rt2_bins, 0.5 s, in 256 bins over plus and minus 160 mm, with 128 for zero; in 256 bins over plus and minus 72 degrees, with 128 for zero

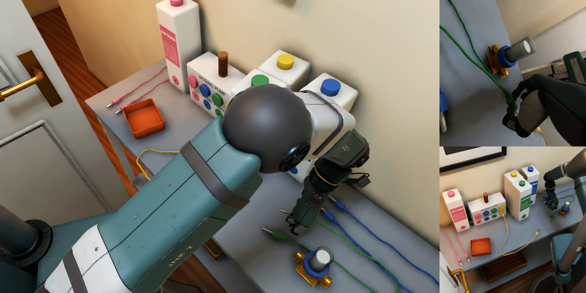R 490 151 52, -13 31 -94, -69 -71 -14, 3, tips 18 34 105, 21 58 108, 7 45 63. Base. Camera 234 -94 760, 16 58 -80, 96 -27 -1

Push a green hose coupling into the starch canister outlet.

0 103 133 137 156 115 177 255 129 133 125 129 124 124 128 128 128 128 128 128
